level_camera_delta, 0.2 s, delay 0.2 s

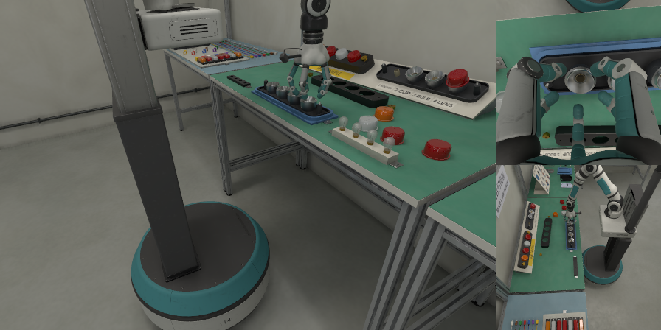R 187 291 896, 0 100 0, 52 0 85, 65, tips 0 -41 147, 39 -13 147, 24 33 147, -24 33 147, -39 -12 147. Base. Camera 1167, -3 53 85, 100 6 0

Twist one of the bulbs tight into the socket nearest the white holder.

R529480429500505500481t500510500i490504500m493492500r506492500l509503500 B500500500
